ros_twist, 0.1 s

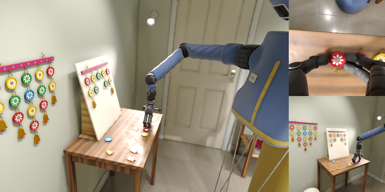R 606 -463 4, 2 8 -100, 31 95 8, 40, tips 0 -32 158, 15 31 160, -15 30 160. Base. Camera 771 805 720, -9 -93 -35, -100 7 6

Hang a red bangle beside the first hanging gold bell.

twist: {linear: {x: 0.001, y: 0.000, z: 0.016}, angular: {x: 0.00, y: 0.00, z: 0.00}}
gripper: {position: 0.025}
thumb: {thumb_x: 0.000, thumb_y: 0.000, thumb_z: 0.000}
index: {index_x: 0.000, index_y: 0.000, index_z: 0.000}
middle: {middle_x: 0.000, middle_y: -0.011, middle_z: -0.003}
cmd_vel: {linear: {x: 0.000, y: 0.000}, angular: {z: 0.00}}
